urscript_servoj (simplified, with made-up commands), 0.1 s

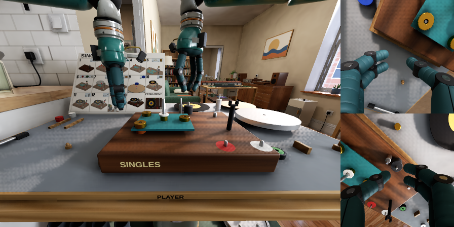R joints 110 42 -65 80 -88 99 -72, 553 -56 143, -1 1 -100, 70 -71 -1, 21, tips 0 -20 145, 12 18 146, -12 18 146. L joints 104 60 -68 103 -86 92 -87, 498 138 106, 0 0 -100, -90 -44 0, 29, tips 0 24 146, 12 -22 147, -12 -22 147. Torso joints 406. Base. Head 0 19. Camera 192 0 177, 95 0 -32, 0 -100 0
right: servoj([1.9206, 0.7282, -1.1304, 1.4022, -1.5429, 1.7327, -1.2536])
right: rq_move(213)
right: set_thumb([0.000, -0.020, 0.145])
right: set_index([0.012, 0.018, 0.146])
right: set_middle([-0.012, 0.018, 0.146])
left: servoj([1.8179, 1.0405, -1.1936, 1.8043, -1.5035, 1.6074, -1.5105])
left: rq_move(197)
left: set_thumb([0.000, 0.024, 0.146])
left: set_index([0.012, -0.022, 0.147])
left: set_middle([-0.012, -0.022, 0.147])
set_torso([0.406])
set_base([0.000, 0.000, 0.0000])
set_head([-0.0014, 0.3289])

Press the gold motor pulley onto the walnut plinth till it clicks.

right: servoj([1.9436, 0.5647, -1.1716, 1.1315, -1.5989, 1.6827, -1.3772])
right: rq_move(212)
right: set_thumb([0.000, -0.020, 0.146])
left: servoj([1.7723, 1.1331, -1.1900, 1.7592, -1.5076, 1.5888, -1.6203])
left: rq_move(196)
left: set_index([0.012, -0.022, 0.146])
left: set_middle([-0.012, -0.023, 0.147])
